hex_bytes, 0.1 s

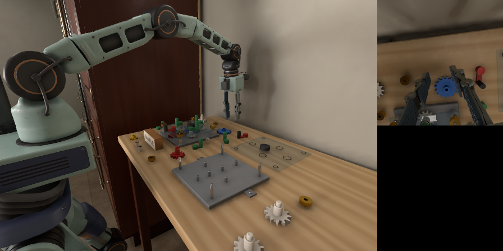R 198 257 892, 6 100 4, 63 -1 -78, 46. Base. Camera 332, -1 32 95, 100 4 0

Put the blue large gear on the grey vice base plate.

7607FE7D580C7C0800AA5800800800
